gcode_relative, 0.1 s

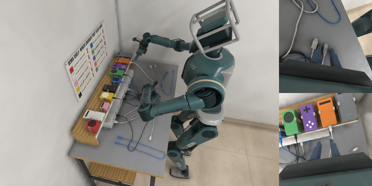R 536 -328 210, 43 -1 -90, -1 -100 1, 28. L 316 -83 19, -28 -41 -87, -83 56 0, 28. Base. Camera 218 894 1060, 17 -69 -71, -97 -23 -1

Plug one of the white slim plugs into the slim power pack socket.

T2 G91 G1 X0.0 Y0.0 Z-2.0
